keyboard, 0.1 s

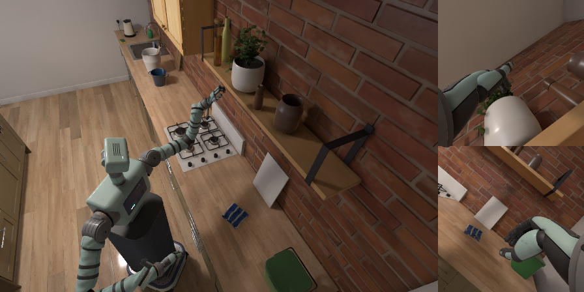R -169 1294 423, 38 83 41, 72 -55 42, 14, tips 13 26 105, 18 53 105, 3 53 105. L 68 783 1134, 99 -10 12, 9 99 9, 0, tips 54 -81 67, 19 -68 88, 4 -71 93. Camera 1590, 2 73 68, 100 -3 0

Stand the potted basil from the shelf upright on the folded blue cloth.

R> r1 L> a6 r20 w9 k1 q3 l2
